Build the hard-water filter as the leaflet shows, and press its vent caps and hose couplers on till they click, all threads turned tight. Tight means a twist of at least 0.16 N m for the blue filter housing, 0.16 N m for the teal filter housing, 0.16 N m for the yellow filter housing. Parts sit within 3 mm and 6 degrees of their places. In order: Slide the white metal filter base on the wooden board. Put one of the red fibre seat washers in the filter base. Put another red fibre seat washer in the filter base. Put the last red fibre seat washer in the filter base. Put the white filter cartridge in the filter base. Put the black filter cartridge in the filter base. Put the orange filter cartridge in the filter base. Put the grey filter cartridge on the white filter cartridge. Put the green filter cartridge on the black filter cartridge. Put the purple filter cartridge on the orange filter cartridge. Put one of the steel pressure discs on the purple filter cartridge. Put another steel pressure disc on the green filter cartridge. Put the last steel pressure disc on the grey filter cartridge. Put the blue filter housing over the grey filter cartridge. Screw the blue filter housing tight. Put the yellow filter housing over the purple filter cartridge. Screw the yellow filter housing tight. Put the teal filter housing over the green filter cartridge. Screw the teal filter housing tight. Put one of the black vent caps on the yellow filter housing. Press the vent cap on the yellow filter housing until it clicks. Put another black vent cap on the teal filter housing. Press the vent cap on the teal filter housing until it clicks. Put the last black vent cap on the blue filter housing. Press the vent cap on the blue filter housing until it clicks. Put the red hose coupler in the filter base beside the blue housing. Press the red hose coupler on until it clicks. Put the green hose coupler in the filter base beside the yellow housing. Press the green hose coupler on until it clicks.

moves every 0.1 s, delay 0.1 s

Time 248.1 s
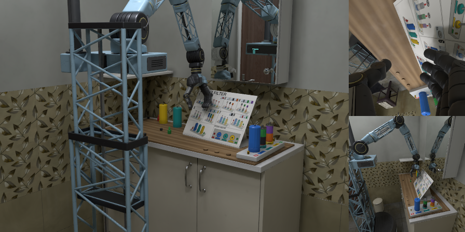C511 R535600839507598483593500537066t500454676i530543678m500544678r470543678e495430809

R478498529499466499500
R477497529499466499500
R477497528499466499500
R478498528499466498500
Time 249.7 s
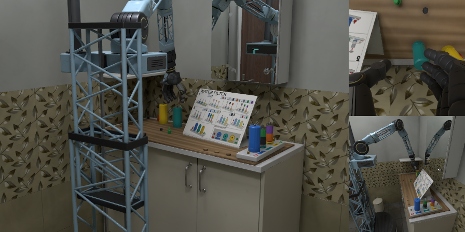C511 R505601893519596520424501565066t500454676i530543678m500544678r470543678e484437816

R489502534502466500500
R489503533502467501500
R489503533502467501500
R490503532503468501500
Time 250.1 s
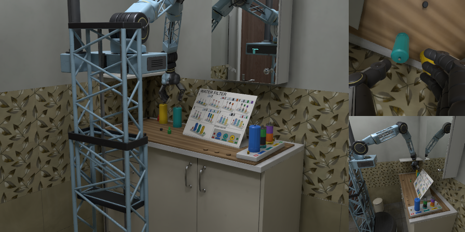C511 R500602907507596528402501521066t500454676i530543678m500544678r470543678e502446814

R491503531503469501500
R490503530503470501500
R490503530502471502500
R491502529502471502500
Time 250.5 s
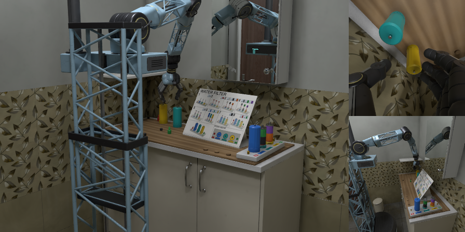C511 R495603921493595530403501475066t500454676i530543678m500544678r470543678e518462812

R491502528502472501500
R491503528502473501500
R491506524502478501500
R493509518502484501500
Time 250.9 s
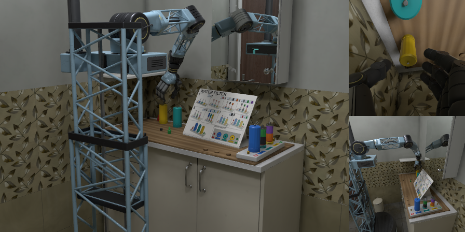C511 R491604932480595526420500439066t500454676i530543678m500544678r470543678e524484813

R495506509
R498502502501498500500
hold
hold
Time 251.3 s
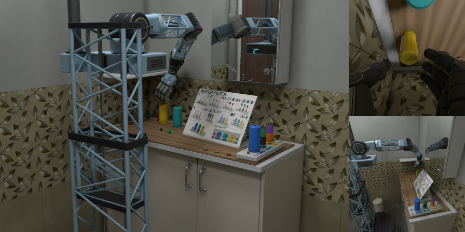C511 R490606936477594525427500431066t500454676i530543678m500544678r470543678e521493815

R497510503
R493521506
R491526507500499500500
R493524507
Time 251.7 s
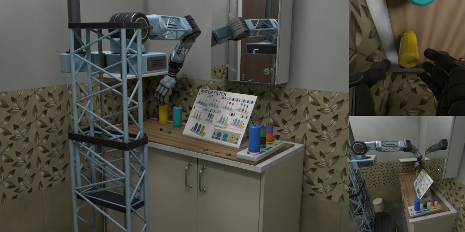C511 R488612937477594525427500431066t500454676i530543678m500544678r470543678e519496816

R496517504
R497511502
R499505501
hold
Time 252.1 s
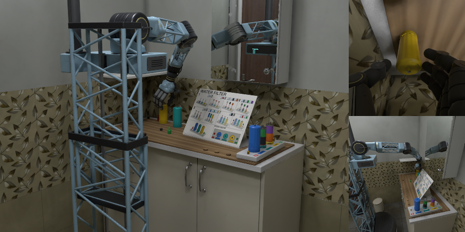C511 R486618939477594525428500431066t500454676i530543678m500544678r470543678e515503818

hold
hold
R500500500t500504500i500497500m500497500r500496500
Rt500507500i500493500m500493500r500493500
R500501500t500510500i500490500m500490500r500490500
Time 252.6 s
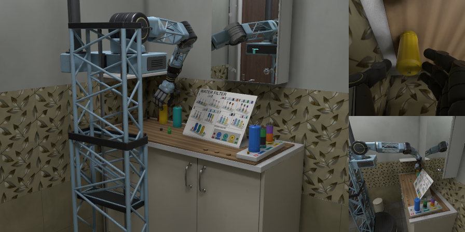C511 R486619939477594525428500431064t500456676i530542678m500542678r470541678e514503818

Rt500511500i500489500m500489500r500495500
Rt500506500i500495500m500495500r500494500
Rt500501500i500501500m500499500r500499500
Rt500507498i500499499m500494498r500496499
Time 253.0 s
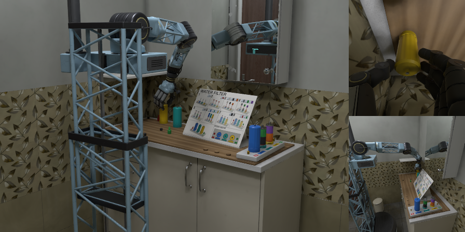C511 R486619939477594525428500431052t500462677i530532678m500538679r470533678e514504819

Rt500514496i500495499m500490498r500494498
Rt500519494i500491498m500487497r500491498
hold
Rt500517495i500494499m500482496r500494499
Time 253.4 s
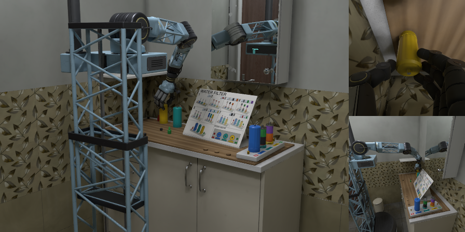C511 R486619939477594525428500431050t500466675i530528677m500540679r470527677e514504819

Ri500494499m500480496
hold
Rr500496499
R500498499
R502494495
R503488490500501500500
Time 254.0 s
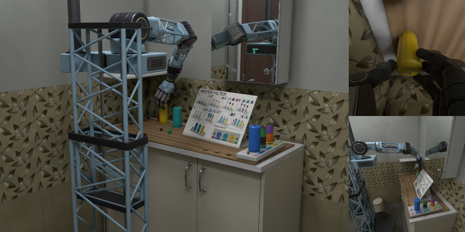C511 R486619939477594525428500431050t500467675i530527677m500540679r470526677e514503818

R504483479e524475486
R504479467500502501500
R505479456499502501500
R504479449499502501500
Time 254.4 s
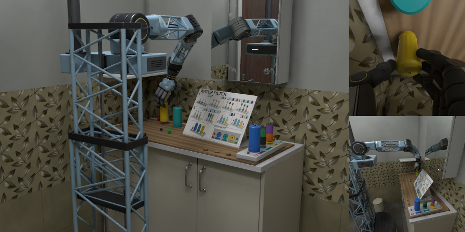C511 R487613931477594526426501432050t500467675i530527677m500540679r470526677e524493813

R505482446499503501500
R508482447499503501500
R514482448498503501500
R519483450498503501500e525467467
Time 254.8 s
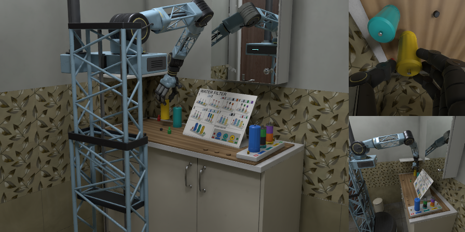C511 R490605909478594527423500436050t500467675i530527677m500540679r470526677e535472802

R524484452499502501500
R528484453499502501500
R530484454499503500500
R529484455499503500500
